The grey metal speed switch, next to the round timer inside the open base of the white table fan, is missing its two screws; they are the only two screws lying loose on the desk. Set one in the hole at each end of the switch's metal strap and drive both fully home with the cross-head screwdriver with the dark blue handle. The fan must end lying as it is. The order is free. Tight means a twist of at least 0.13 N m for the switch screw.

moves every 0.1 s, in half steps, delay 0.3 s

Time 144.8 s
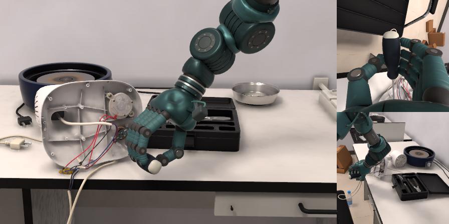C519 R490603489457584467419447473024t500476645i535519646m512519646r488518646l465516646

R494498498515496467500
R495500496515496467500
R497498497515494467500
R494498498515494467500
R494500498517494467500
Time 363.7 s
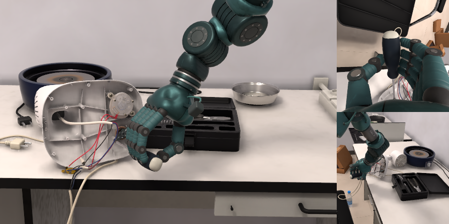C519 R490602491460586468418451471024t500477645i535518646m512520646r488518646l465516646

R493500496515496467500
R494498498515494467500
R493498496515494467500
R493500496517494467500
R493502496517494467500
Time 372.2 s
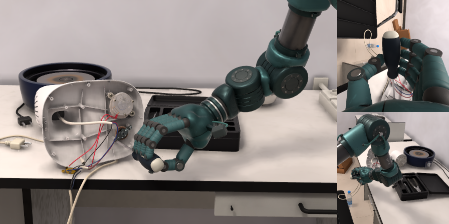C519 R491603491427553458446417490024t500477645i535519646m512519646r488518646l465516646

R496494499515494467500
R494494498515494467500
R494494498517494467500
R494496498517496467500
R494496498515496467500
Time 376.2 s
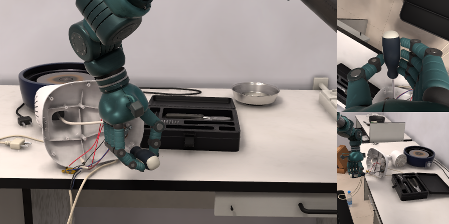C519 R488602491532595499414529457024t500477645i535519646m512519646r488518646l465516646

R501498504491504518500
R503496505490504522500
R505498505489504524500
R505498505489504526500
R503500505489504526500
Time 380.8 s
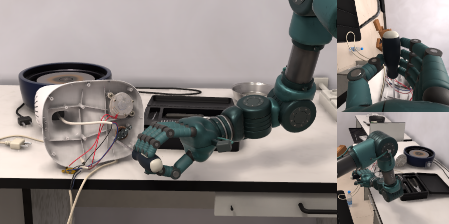C519 R491604491412521457475403505024t500477645i535519646m512519646r488518646l465516646

R498494499514494473500
R498494499515494469500
R496494499515496467500
R496494499515496467500
R496494499515494467500
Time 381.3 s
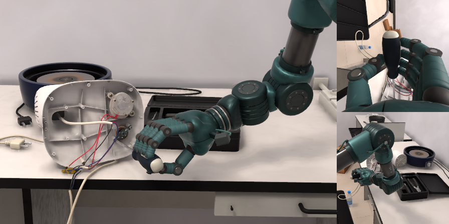C519 R491603491420541456456410495024t500477645i535519646m512519646r488518646l465516646

R498494499515494467500
R496492499515494467500
R494494498515494467500
R494494498515496467500
R496496499515496467500
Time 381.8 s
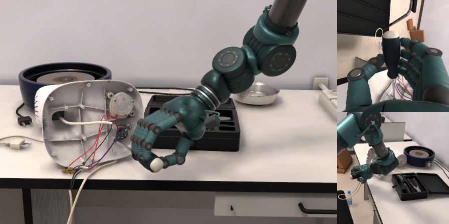C519 R491603491436566460435426483024t500477645i535519646m512519646r488518646l465516646

R496496499515494467500
R494496498515494467500
R494496498517494467500
R494496498517494467500
R493496496515494467500l500491498
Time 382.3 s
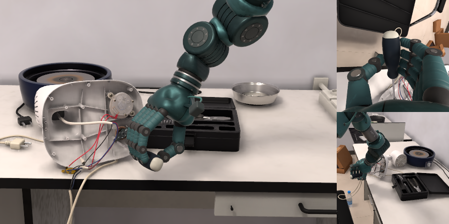C519 R490602491461586467417451471024t500477645i535519646m512519646r488518646l465516646

R492498498515496467500
R494500498515496467500
R495498496515494467500
R493498496515494467500
R493500496515494467500
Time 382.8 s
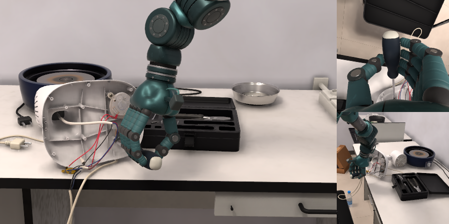C519 R489602491489597479409481463024t500477645i535518646m512519646r488518646l465516647

R495502496515494467500
R495502496515494467500
R492502498517494467500
R492502498517494467500
R495502496511496474500
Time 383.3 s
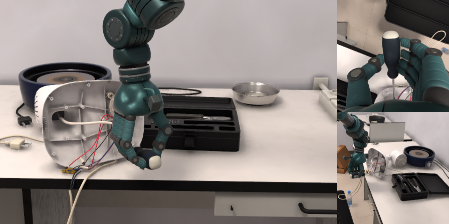C519 R489601490518598492410513458024t500477645i535518646m512519646r488518646l465516647

R499502498506498485500m500486495l500490496
hold
hold
hold
R498500499
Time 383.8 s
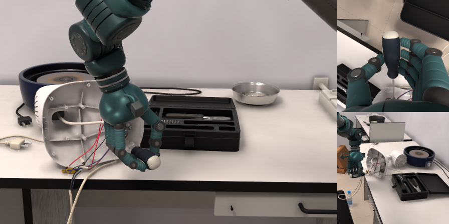C519 R488601490535594500415532458024t500477645i535518646m512519646r488518646l465516647

R496498499
R496498501
hold
R499500502
R499500502
hold
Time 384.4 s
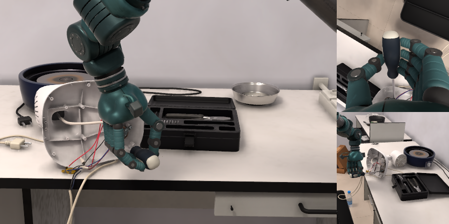C519 R487601490535594501415532458024t500477645i535518646m512519646r488518646l465516647

hold
R499500502
R499500504
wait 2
R499500504498500506500
R501500504495500511500
R503498505494502515500
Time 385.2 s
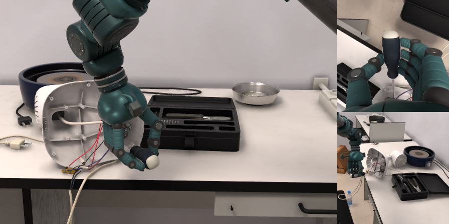C519 R487601491536593501416532457024t500477645i535518646m512519646r488518646l465516647

R503498505493502517500
R501498504493502517500
R501498504491504518500
R503498505490504522500
R505498505489504524500
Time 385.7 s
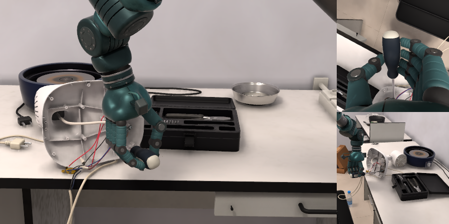C519 R488602491526596496412522457024t500477645i535519646m512519646r488518646l465516647

R505498505489504526500
R503498505489504526500
R503500505489504526500
R503500505489504526500
R505500505489504526500
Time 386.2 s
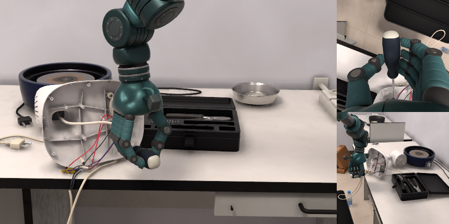C519 R488601491508599487409502459024t500477645i535519646m512519646r488518646l465516647

R503498505489504526500
R503498505489504526500
R505500505487504525500
R505500505487504525500
R503502503489504526500
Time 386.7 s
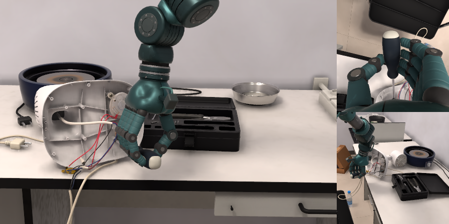C519 R489601491486597478410479463024t500477645i535519646m512519646r488518646l465516647

R503502503489504526500
R505502505489504526500
R503500505489504526500
R503500505489504524500
R503502503489504524500
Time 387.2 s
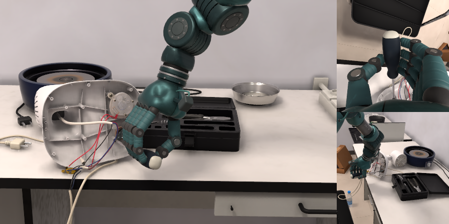C519 R490602492465589469415456469024t500477645i535519646m512519646r488518646l465516647

R503502503489504526500
R503502503489504526500
R503504503487504525500
R503504503489504526500
R505504505489504526500
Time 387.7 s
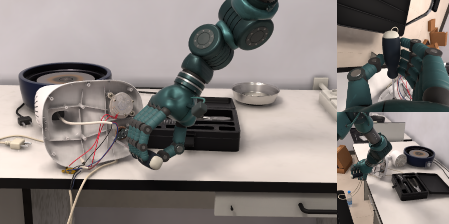C519 R490602492447576463426437477024t500477645i535519646m512519646r488518646l465516647

R503502503489504526500
R501504502489504526500
R503504503489506526500
R503504503489504524500
R503504503487504523500
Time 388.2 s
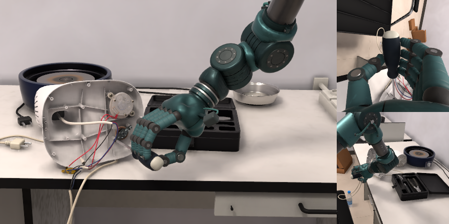C519 R491603492429557458442419487024t500477645i535519646m512519646r488518646l465516647

R501504502487504525500
R501504502489504526500
R501504502489504526500
R501504502489506526500
R501504502489504524500
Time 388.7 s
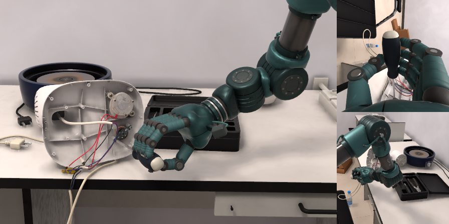C519 R491603492418537456460408497024t500477645i535519646m512519646r488518646l465516647

R499504502494502515500
hold
hold
hold
R500498500
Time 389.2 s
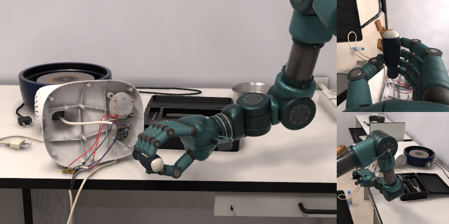C519 R492604492413522456474404504024t500477645i535519646m512519646r488518646l465516647

R503498497
hold
R501500498
R499498498505498489500
R499494498511496476500
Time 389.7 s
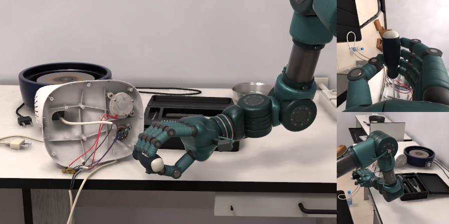C519 R492604492412521457474403505024t500477645i535519646m512519646r488518646l465516647

R498490499515494469500
R498494499515494467500
R496494499515496467500
R496492499515496467500
R496492499515494467500
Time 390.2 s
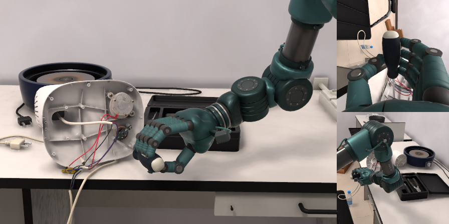C519 R492603491420542456456410495024t500477645i535519646m512519646r488518646l465516647

R496494499515494467500
R494494500515494467500
R494494498515494467500
R494494498515496467500
R494496498515496467500
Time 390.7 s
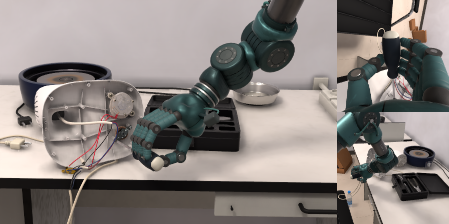C519 R491602491438568460433428482024t500477645i535519646m512519646r488518646l465516647

R494496498517494467500
R494496498517494467500
R494496498515494467500
R493496496515494467500
R492496498515494467500
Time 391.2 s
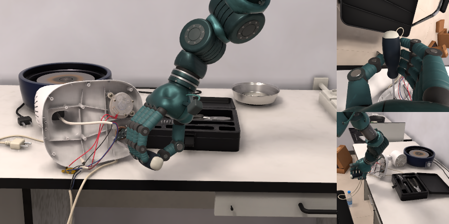C519 R490602491466589470415457469024t500477645i535519646m512519646r488518646l465516647

R493498496515496467500
R492500498515496467500
R493500496517494467500
R495500496515494467500
R495500496515494467500
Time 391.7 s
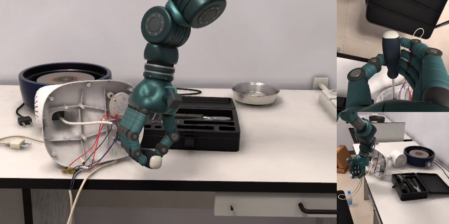C519 R489601491492598480409485462024t500477645i535519646m512519646r488518646l465516647

R492502498515494467500
R493502496515494467500
R493502496515494467500
R493502496515494469500
R497502497510496480500
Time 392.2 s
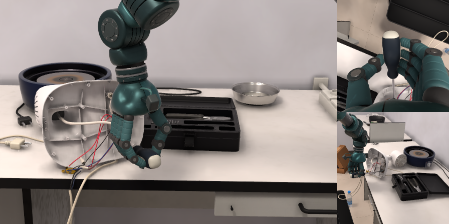C519 R488601490521597493411517458024t500477645i535519646m512519646r488518646l465516647

hold
hold
hold
hold
R500502500
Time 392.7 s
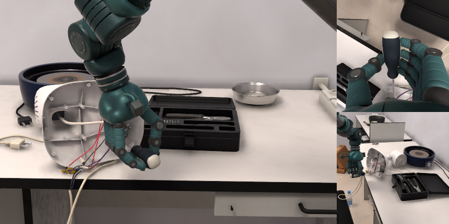C519 R488601490535594501416532457024t500477645i535519646m512519646r488518646l465516647

hold
R499502502
hold
R499500502
R499500502
hold
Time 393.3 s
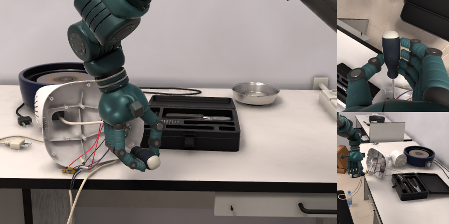C519 R488602490535594501416532457024t500477645i535519646m512519646r488518646l465516647

hold
R500498500
hold
hold
hold
R499500502
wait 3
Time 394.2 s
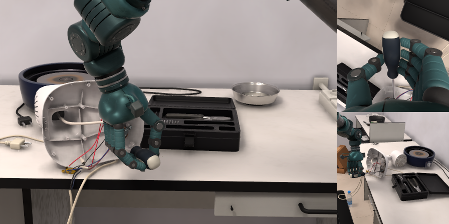C519 R487602491535594501416532457024t500477645i535519646m512519646r488518646l465516647

R499500502
R499500504
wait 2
R501498504498502506500l500489496
R501498504497502512500
R503498505494502515500
R501498504494502515500
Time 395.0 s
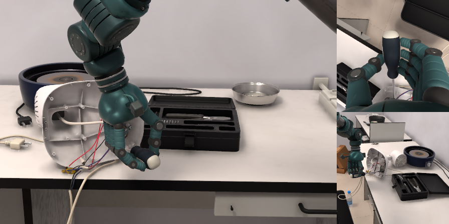C519 R487602491535594501416532457024t500477645i535519646m512519646r488518646l465516647

R501500504493504517500
R501498504491504518500
R503498505490504522500
R503498505489504524500
R503498505489504526500
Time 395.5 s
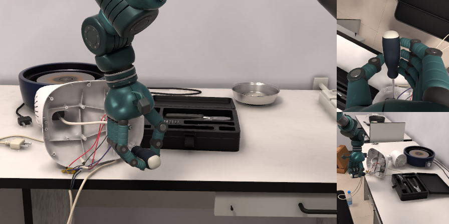C519 R488602491523597495412519457024t500477645i535519646m512519646r488518646l465516647

R503498505489504526500
R505500505489506526500
R503500505489506526500
R503498505489504526500
R503498505489504526500
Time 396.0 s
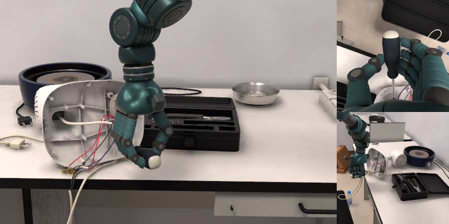C519 R489601491503599486409497459024t500477645i535519646m512519646r488518646l465516647

R503500505487504525500
R505500504487504525500
R503500503489504526500
R503500503489504526500
R503502503489504526500
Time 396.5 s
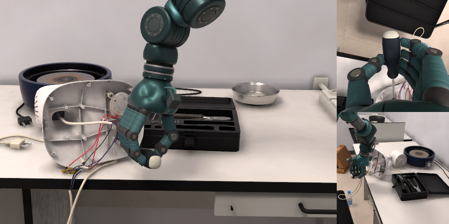C519 R489602492482595476410474464024t500477645i535519646m512519646r488518646l465516647

R505502504489504524500
R503502503489504524500
R503502503489504526500
R503502503489504526500
R503502505487504525500
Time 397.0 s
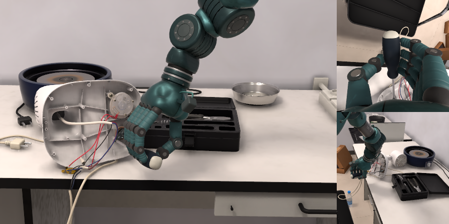C519 R490602492461587468417452471024t500477645i535519646m512519646r488518646l465516647

R503502505487504523500
R503504503489504524500
R503502503489504526500
R503504503489504526500
R503504503489504526500
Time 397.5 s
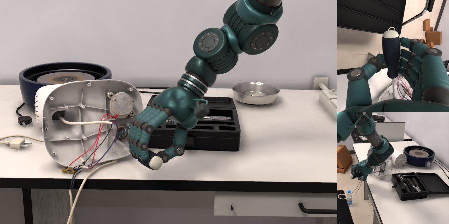C519 R490602492444573462428434479024t500477645i535519646m512519646r488518646l465516646

R501504502489504526500
R503504503487506525500
R501502502489504524500
R501504502489504524500
R501504502489504526500
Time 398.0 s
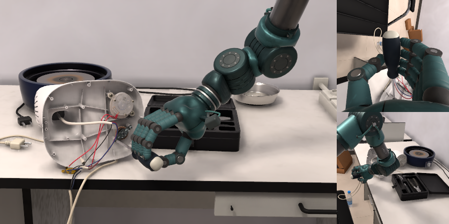C519 R491603492428555458444418488024t500477645i535519646m512519646r488518646l465516646

R503504503487504525500
R501504502489504526500
R501506502489504526500
R501504502489504524500
R499502502494504515500
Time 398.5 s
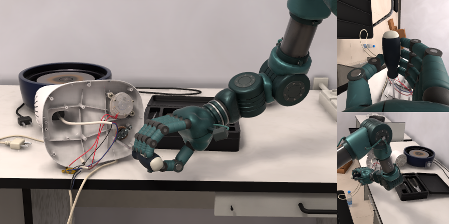C519 R491603492417535456462408499024t500477645i535519646m512519646r488518646l465516646

R499502502496502507500
R499500502
hold
hold
hold
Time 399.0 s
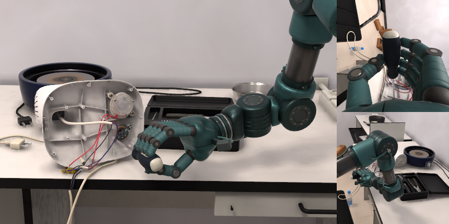C519 R491604492412521457474403505024t500477645i535519646m512519646r488518646l465516646

R500500500500500500500
R501500496
hold
R501498496501500498500
R501496498506498487500
R498494499511496476500
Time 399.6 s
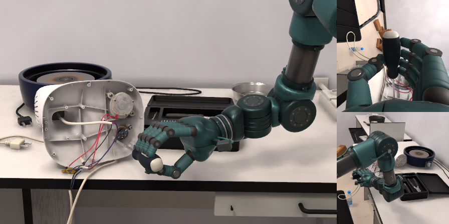C519 R492604492412521457474403505024t500477645i535519646m512519646r488518646l465516646

R498492499515494469500
R498494499515494467500
R498494499515494467500
R496494501515494469500
R494494498515494467500
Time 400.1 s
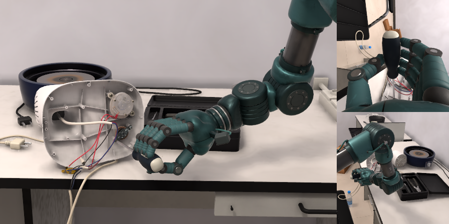C519 R491603491420542457455411495024t500477645i535519646m512519646r488518646l465516646

R496494499515494467500
R496494499515496467500
R496494499515496467500
R494494498517494467500
R494494498517494467500
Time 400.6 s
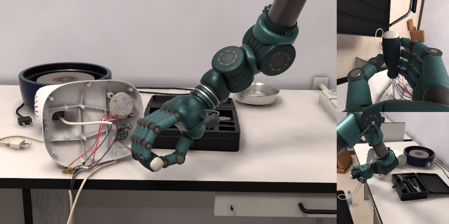C519 R491602492436566460434426483024t500477645i535519646m512519646r488518646l465516646

R494496498515494467500
R494496498515494467500
R494496498515496469500
R493496496515496467500
R492498498515494467500
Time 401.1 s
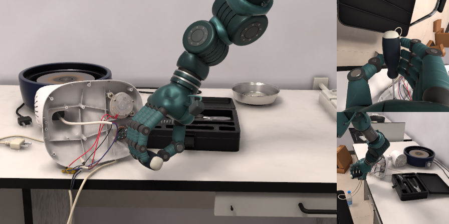C519 R490602491463588469416454470024t500477645i535519646m512519646r488518646l465516646

R493498496515494467500
R495500496515494467500
R495500496517494467500
R493500496517494467500
R492500498515494467500
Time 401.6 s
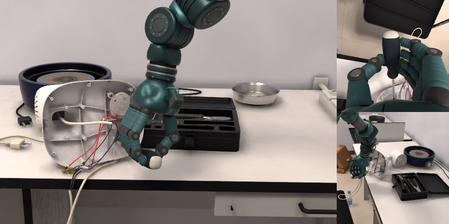C519 R489601491489597479409481463024t500477645i535519646m512519646r488518646l465516646

R492502498515494467500
R493502496515494467500
R495502496515494467500
R495502496515494469500
R497504497510496480500
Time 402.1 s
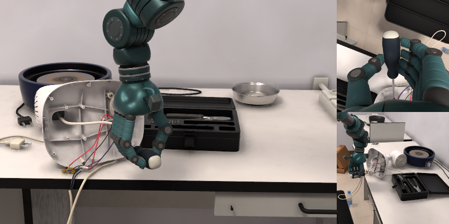C519 R488601490521598494411517458024t500477645i535519646m512519646r488518646l465516646

R499502498
R499500502502500499500
R500500500
hold
R500500500
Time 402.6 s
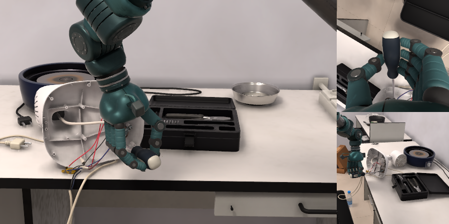C519 R488601490535594500415532457024t500477645i535519646m512519646r488518646l465516646

hold
R499500502
R499500502
R499500502
R499500502
R499500502
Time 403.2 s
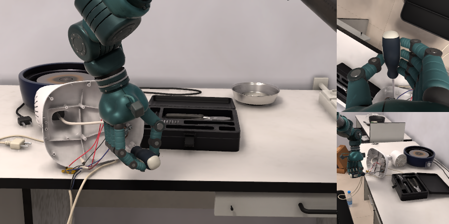C519 R488602490535594501415532457024t500477645i535519646m512519646r488518646l465516646

hold
hold
R499500502
R499500504
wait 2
R499500504499500504500
R501500504495502509500
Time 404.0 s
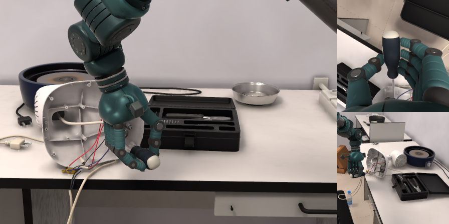C519 R488602491535594501416532457024t500477645i535519646m512519646r488518646l465516646

R501498504494502515500
R501498504493502517500
R501498504493504517500
R503498505491504518500
R503498505490504522500
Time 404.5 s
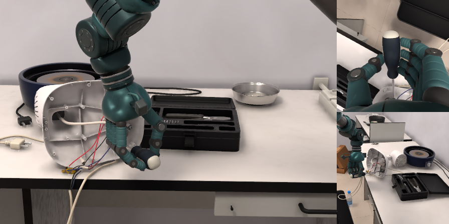C519 R488602491528596497413524457024t500477645i535519646m512519646r488518646l465516646

R503498505489504524500
R503498505489504526500
R503500505489504526500
R505500505487504525500
R503498505487504525500
